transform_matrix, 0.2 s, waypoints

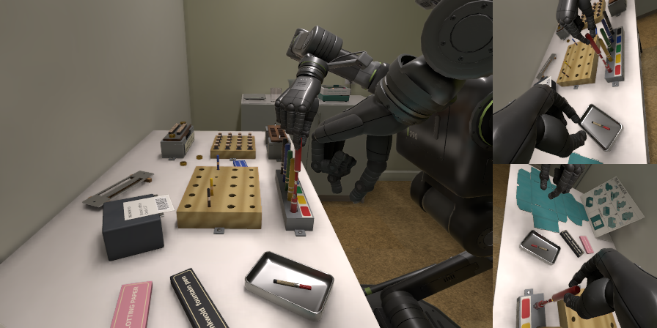R 410 61 213, 1 2 -100, 57 82 2, 2, tips 16 35 124, 16 59 126, 7 45 63, -10 43 56, -22 42 51. L 386 299 223, 0 0 -100, -58 81 0, 5, tips 16 -32 124, 16 -62 125, 7 -43 75, -10 -40 66, -22 -39 60. Base. Camera 522 641 402, 1 -92 -39, -100 -1 1
right matrix: -0.823 0.567 0.012 0.410 0.568 0.823 0.021 0.061 0.002 0.024 -1.000 0.213; gripper: 0.002; thumb: 0.016 0.035 0.124; index: 0.016 0.059 0.126; middle: 0.007 0.045 0.063; ring: -0.010 0.043 0.056; little: -0.022 0.042 0.051
left matrix: -0.814 -0.581 -0.002 0.386 -0.581 0.814 -0.001 0.299 0.002 0.000 -1.000 0.223; gripper: 0.005; thumb: 0.016 -0.032 0.124; index: 0.016 -0.062 0.125; middle: 0.007 -0.043 0.075; ring: -0.010 -0.040 0.066; little: -0.022 -0.039 0.060
base: 0.000 0.000 0.000

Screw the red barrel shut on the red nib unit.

right matrix: -0.824 0.567 0.012 0.410 0.567 0.823 0.022 0.060 0.003 0.025 -1.000 0.208; gripper: 0.000; thumb: 0.017 0.045 0.121; index: 0.017 0.049 0.122; little: -0.021 0.041 0.051
left matrix: -0.812 -0.583 0.000 0.386 -0.583 0.812 -0.005 0.299 0.003 -0.004 -1.000 0.223; gripper: 0.006; middle: 0.007 -0.043 0.074; ring: -0.010 -0.041 0.066; little: -0.021 -0.039 0.058
base: 0.000 -0.001 0.000
